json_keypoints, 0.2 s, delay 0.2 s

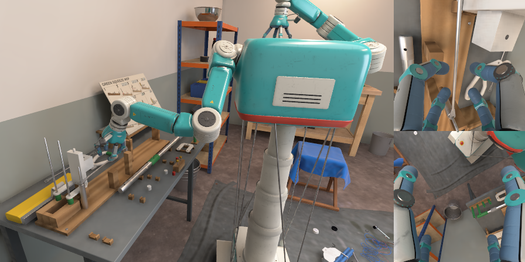R 290 22 579, 0 0 -100, 0 100 0, 126, tips 0 -73 123, 72 0 123, 0 72 123, -72 0 123. L -173 693 166, 8 42 -91, -66 70 26, 41, tips 0 27 123, 27 0 123, 0 -27 123, -27 0 123. Base. Camera -920 296 584, 93 7 -37, 9 -99 4
{"right": {"points": [289.9, 21.8, 699.3, 289.7, -51.1, 579.3, 289.6, 95.0, 579.4], "thumb": [0.0, -72.6, 123.2], "index": [72.5, 0.0, 123.2], "middle": [0.0, 72.4, 123.3], "ring": [-72.4, 0.0, 123.3]}, "left": {"points": [-183.3, 643.2, 274.6, -193.4, 714.4, 173.9, -153.4, 671.8, 157.9], "thumb": [0.0, 27.3, 123.1], "index": [26.9, 0.0, 123.2], "middle": [0.0, -26.6, 123.5], "ring": [-26.7, 0.0, 122.7]}, "base": [0.0, 0.0, 0.000]}

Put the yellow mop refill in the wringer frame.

{"right": {"points": [290.2, 22.6, 699.1, 289.9, -50.4, 579.1, 289.8, 95.7, 579.2], "index": [72.3, 0.0, 123.3], "middle": [0.0, 72.3, 123.3], "ring": [-72.3, 0.0, 123.3]}, "left": {"points": [-178.7, 666.6, 305.5, -211.2, 724.2, 200.4, -153.0, 700.7, 188.9], "thumb": [0.0, 28.5, 123.1], "index": [29.0, 0.0, 123.2], "middle": [0.0, -28.7, 123.5], "ring": [-28.9, 0.0, 122.7]}, "base": [0.0, -0.1, 0.000]}
